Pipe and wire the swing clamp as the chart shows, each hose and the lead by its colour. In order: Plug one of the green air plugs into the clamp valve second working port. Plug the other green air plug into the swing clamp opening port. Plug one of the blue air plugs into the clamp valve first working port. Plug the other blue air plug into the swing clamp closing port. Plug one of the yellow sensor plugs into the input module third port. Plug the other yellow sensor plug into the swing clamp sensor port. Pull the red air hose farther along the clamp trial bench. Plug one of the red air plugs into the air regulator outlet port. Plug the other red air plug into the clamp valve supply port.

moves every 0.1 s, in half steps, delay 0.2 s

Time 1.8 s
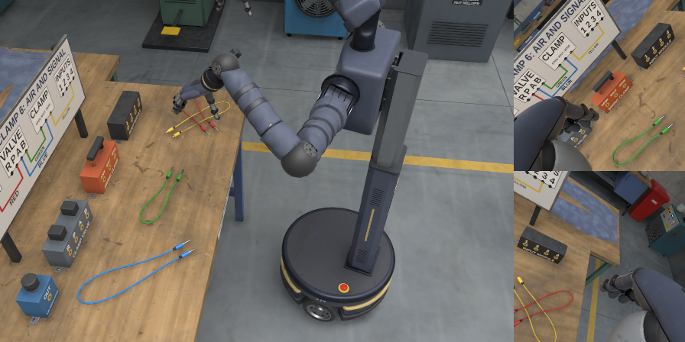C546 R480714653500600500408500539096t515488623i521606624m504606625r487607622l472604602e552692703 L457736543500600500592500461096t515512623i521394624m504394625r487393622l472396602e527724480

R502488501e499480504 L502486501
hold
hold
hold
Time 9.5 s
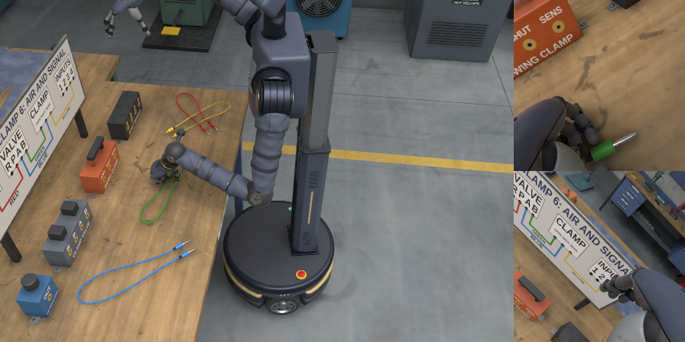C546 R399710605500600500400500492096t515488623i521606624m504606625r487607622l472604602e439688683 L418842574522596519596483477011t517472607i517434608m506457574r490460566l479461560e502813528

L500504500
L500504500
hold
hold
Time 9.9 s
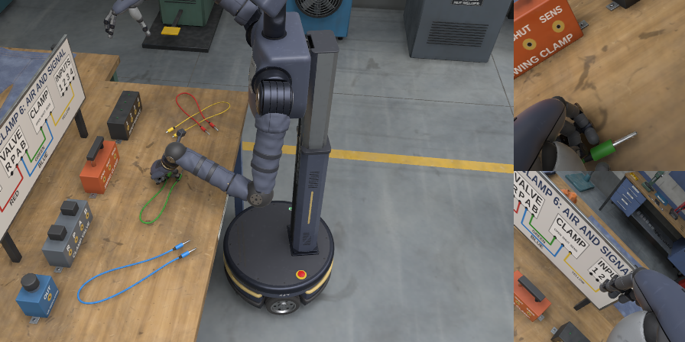C546 R399710605500600500400500492096t515488623i521606624m504606625r487607622l472604602e439688683 L418843574521596519596483477011t517472607i518435607m506457574r490460566l479461560e502813529

L494504501504500508500i500499501
L490506503505500516500t500496500i500503501
L490508503505500521500t500495500i501505500
L492512501505500521500
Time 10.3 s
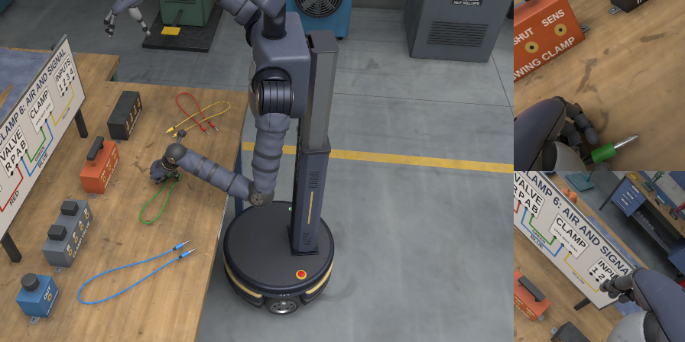C546 R399710605500600500400500492096t515488623i521606624m504606625r487607622l472604602e439688683 L417842574516596521597489476011t518472607i518434608m506457574r490460566l479461560e504814528

L497514500505500514500i501506500
L500514500t499499500i500505500
Lt500503500i499500500
Lt500496497i501505497m500500499r500500499l500500499
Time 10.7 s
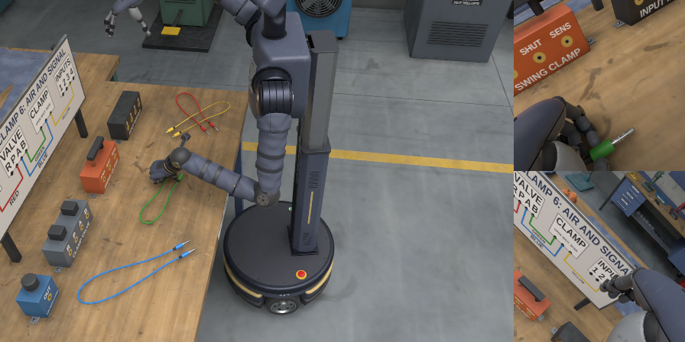C546 R399710605500600500400500492096t515488623i521606624m504606625r487607622l472604602e439688683 L415843575506597524597500476004t518468606i519441608m506457574r490460566l479461560e508814528

Lt501489494i502511493m500500497r500500497l500500497
Lt502483492i503515491l501500497
Lt502485493m500500497r500500497
Lt502484492i503515492m500500497r500500497l501499497
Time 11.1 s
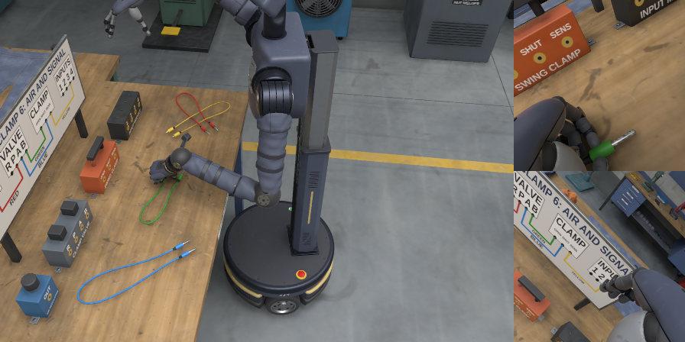C546 R399710605500600500400500492096t515488623i521606624m504606625r487607622l472604602e439688683 L415844575506597524597500476001t518466605i519443606m506457572r490460564l479461557e508814528

Lm500500497
L500486497i503516491m500500497r500500497
L499462494498496499500i503516491m500500497r500500497l500500498
L493442483500484497500t501487493i503514492m500500497l500500498
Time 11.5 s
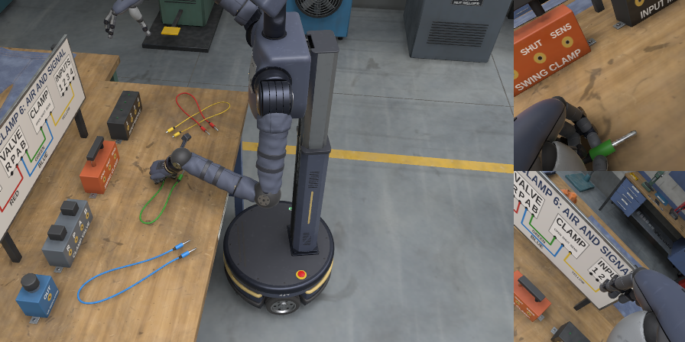C546 R399710605500600500400500492096t515488623i521606624m504606625r487607622l472604602e439688683 L415843575506597524597500476000t518465605i519443607m506457568r490460561l479460555e508814528

L486436468499468494500t501491496i502510495m500500497r500499497l500500498
L482440457500456493500t501493497i502508496m500500497l500499498
L481446452500452493500t501490495i502510494m500499498
L480456446499450492500t501488494i502512493m500499498r499499499
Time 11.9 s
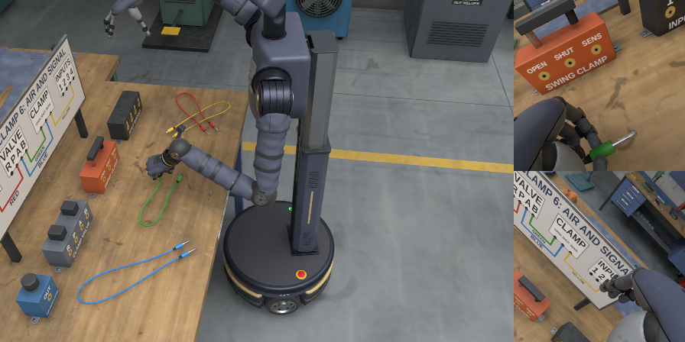C546 R399710605500600500400500492096t515488623i521606624m504606625r487607622l472604602e439688683 L412830568504597525600496498001t518465606i519443608m506456564r490459557l479460552e504814530

L477466444500450493500t501486493i502514492m500499499l500499499
L475476440500450493500t502485491i503515490r499499499
L474482437501450491500t503484491i503516490r500498499
L474488434503450492500e467490488
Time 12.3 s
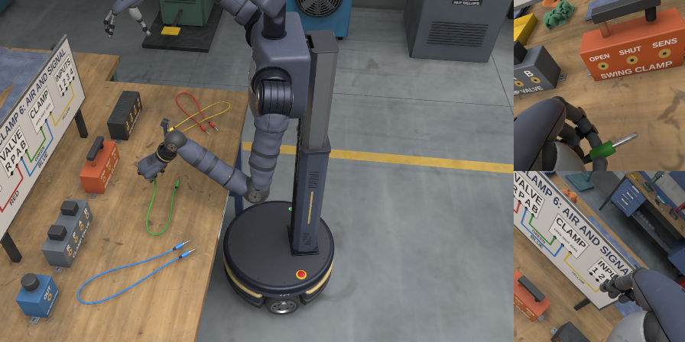C546 R399710605500600500400500492096t515488623i521606624m504606625r487607622l472604602e439688683 L407822556500596527593490536001t517465605i520443607m506455563r490458556l478458551e497814534

L473494431503452492500t504482491i503517489e468488482
L473500428502452494500t503485492i503515491e468490497
L473502431504450495500t502489495i502511494m500499499e468492507
L472504433506450495500t502488494i502512493
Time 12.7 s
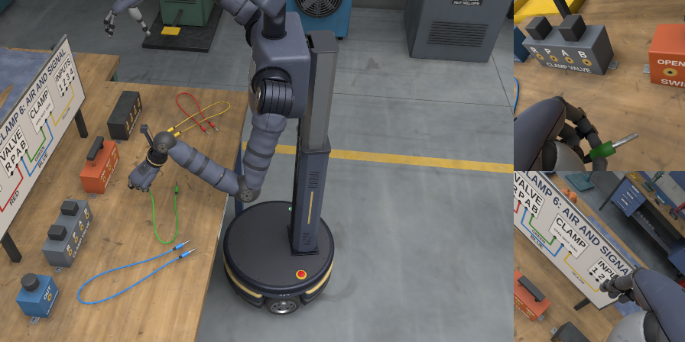C546 R399710605500600500400500492096t515488623i521606624m504606625r487607622l472604602e439688683 L401820540495596528572484567001t517465606i519443607m506455563r490457556l478458551e490812533

L474508434506452495500t503486493i503514492
L477518436505452496500t503484492i502516490m500500501e471488492
L476526438505450496500t504486493i498514491e477486481
L469532443504454498500t503488495i501512493e471486492
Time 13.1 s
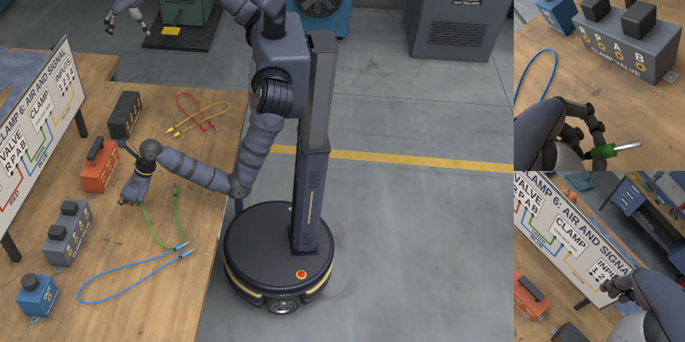C546 R399710606500600500400500492096t515488623i521606624m504606625r487607622l472604602e439688683 L395823526487595530541478588001t517465606i520443608m506454562r490457556l478458551e483810533

L462538457504462498500t502490495i502510494
L459536475503474500500t502488494i502512493
L460526493502488501500t503485492i502514491e474484501
L464520501t503484491i503516490e481482486
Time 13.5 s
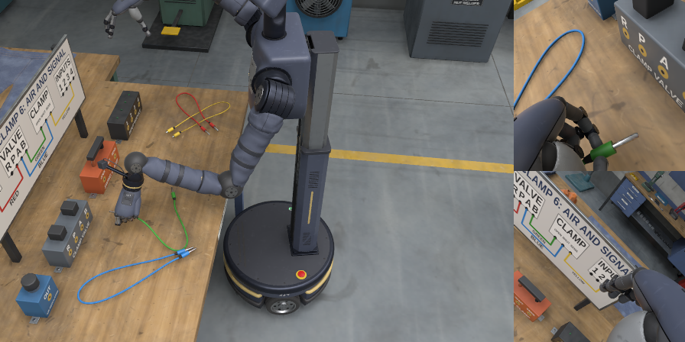C546 R399710605500600500400500492096t515488623i521606624m504606625r487607622l472604602e439688683 L386830516480594529514474595002t518466606i519443608m506454563r490457556l478458551e475807534

L469516502t503482490i501517488e479486488
L479510502e485492497
Lt503485492i503515491
Lt503489495i502511494m500500499r500499499
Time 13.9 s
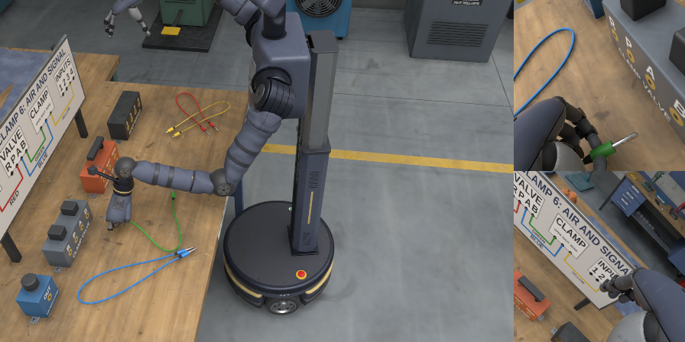C546 R399710605500600500400500492096t515488623i521606624m504606625r487607622l472604602e439688683 L380834516480594529513474596001t518465606i519443608m506454563r490457556l478458551e471803532

Lt502492497i501508496
hold
L485500504500498497500i501509495
L463500507497496493500r500501500
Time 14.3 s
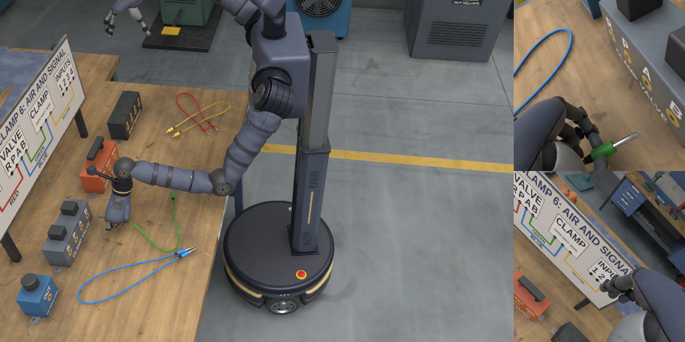C546 R399710605500600500400500492096t515488623i521606624m504606625r487607622l472604602e439688683 L379834516480594528513474596002t518466606i518443608m506455562r490456555l478458551e471803532

L453498510497496493500e449466505
L459498510498498496500t502490495i502510494m500500501e457466494
L470498503t502488494i502512493e470474493
L480498500t502487493i502512492e480482498
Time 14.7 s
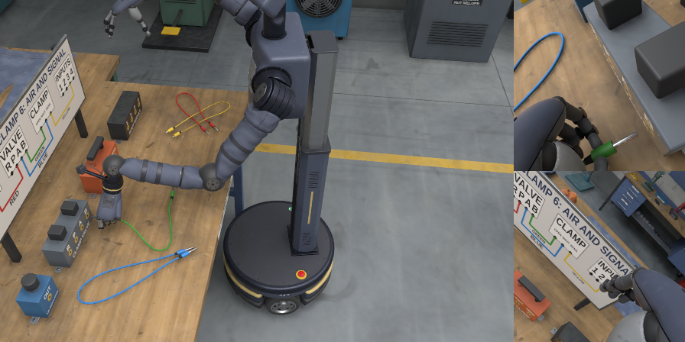C546 R399710605500600500400500492096t515488623i521606624m504606625r487607622l472604602e439688683 L370834518483595526509475596002t518466606i520443608m506455562r490457555l478458551e462797533

L489498502500500500500t502491496i500509495
Li501508495
hold
hold
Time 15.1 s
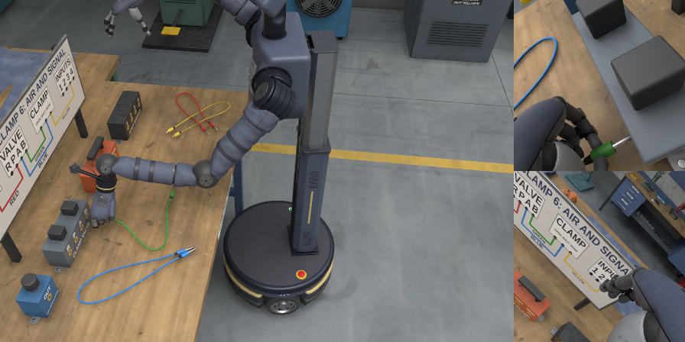C546 R399710605500600500400500492096t515488623i521606624m504606625r487607622l472604602e439688683 L368834518483595526509475596002t518466606i518443608m506455563r490457555l478458551e459794532

L493500500
L484500501
L483500503
L482498504t503489495i502510494
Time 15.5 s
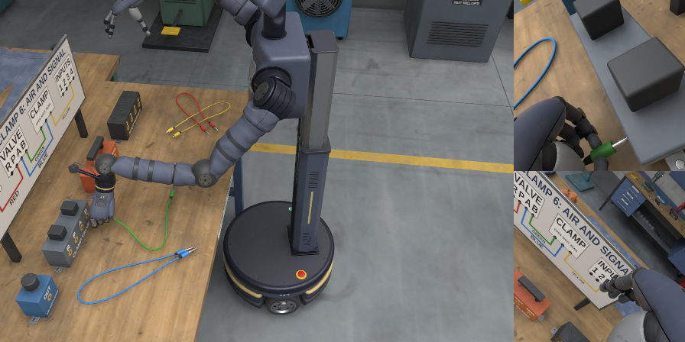C546 R399710605500600500400500492096t515488623i521606624m504606625r487607622l472604602e439688683 L367834518483595526509475596002t517466606i518443608m506455563r490457555l478458551e458793533

L482500504t504487494i503512493
L483502503t504486493i503513492
L483500503t504484492i503515491
L478500506t505482491i504516490
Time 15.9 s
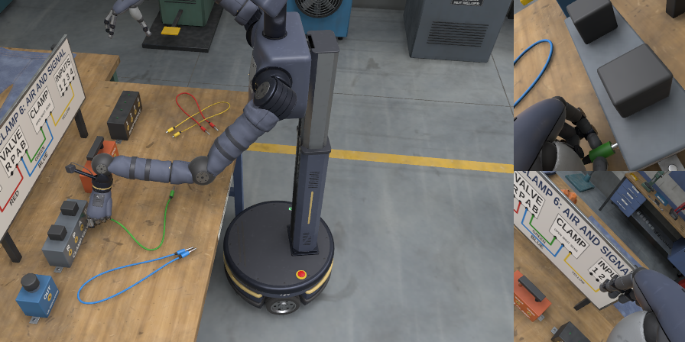C546 R399710605500600500400500492096t515488623i521606624m504606625r487607622l472604602e439688683 L365834518483595526509475596002t517466606i518443607m506455563r490457555l478458551e456791534

L473500507t505482490i504517489
L467500511
L466500513t505482490
R490504503 L469502512
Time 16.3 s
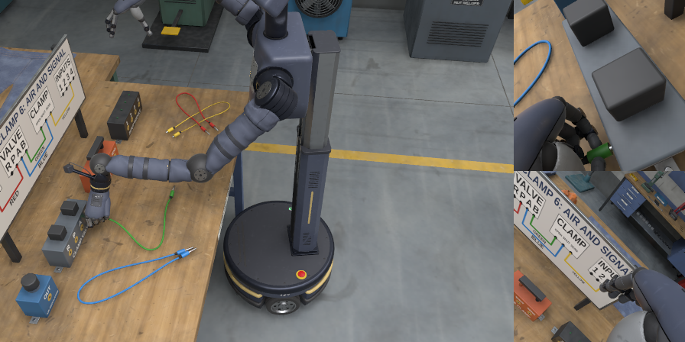C546 R400710605500600500400500492096t515488623i521606624m504606625r487607622l472604602e439688683 L362834519483595526509475596001t516465605i519443607m506455563r490457555l478458551e453789535

L477500511
hold
hold
hold
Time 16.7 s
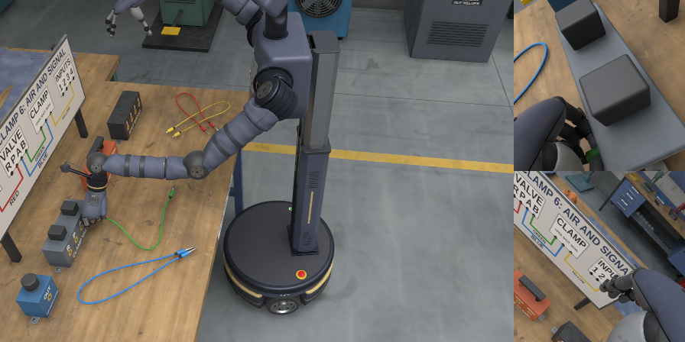C546 R400710605500600500400500492096t515488623i521606624m504606625r487607622l472604602e439688683 L361834519483595526508475596001t514464605i518443607m506455563r490457555l478458551e451787535

L488500506
L496500505
L503500502
R496502499 L509500501
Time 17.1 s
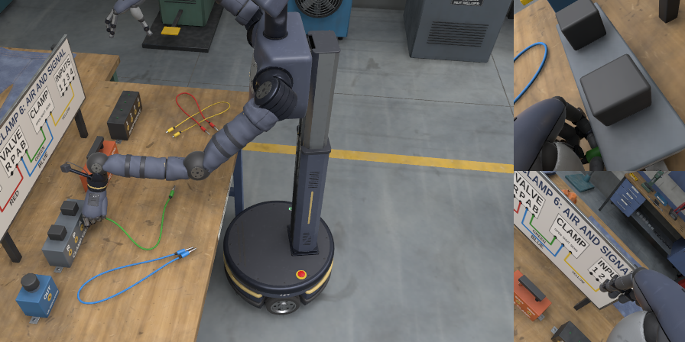C546 R400710605500600500400500492096t515488623i521606624m504606625r487607622l472604602e439688683 L361834519483595526509475596001t515464605i518443607m506455563r490457555l478458551e452789535

hold
R502498501 L505500504
R502498501 L506500502501500498500
hold
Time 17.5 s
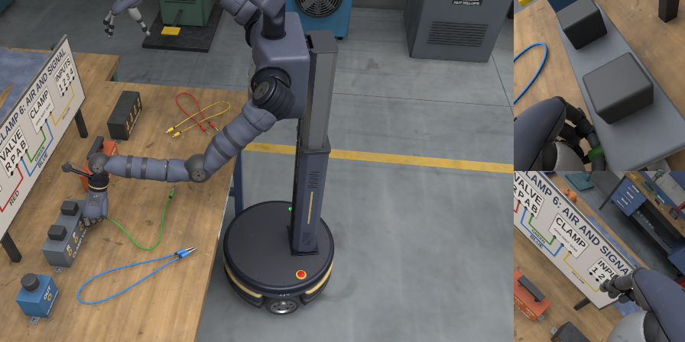C546 R399710605500600500400500492096t515488623i521606624m504606625r487607622l472604602e439688683 L362834519483595526509475596001t516465605i519443607m506455563r490457555l478458551e454790534

Lt502487493i503513492
L504502501t501495498i501505498
L503502500t500501500i500499500
L502502501t500502501i500498500
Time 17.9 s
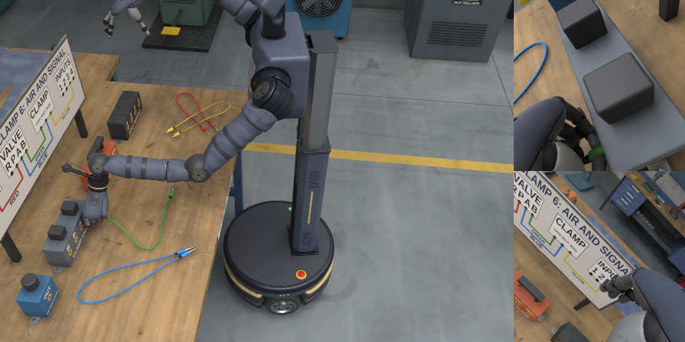C546 R398710605500600500400500492096t515488623i521606624m504606625r487607622l472604602e439688683 L362834519483595527509474596002t516465605i518443608m506455563r490457555l478458551e453790534

L500502503t500503500i500497500
R500500500 L500500500t500504500i500497500
L501496498t500508500i499491500m500501505r500502504l500502504
L504484495m500502507r500501503l500501503
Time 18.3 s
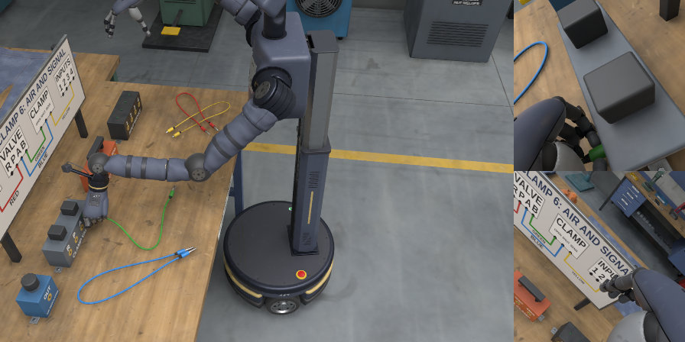C546 R399710605500600500400500492096t515488623i521606624m504606625r487607622l472604602e439688683 L362834519483595527509474596007t516468606i518439608m506455563r490457555l478458551e453789535

L508470496499502502500t501503501i499495500m500502507r500502507l501502506
L521456498497512500500m500500506r500501504l500501503
L536448501497524500500m500500505l500500502
L550448509496538502500r500500502l500500502
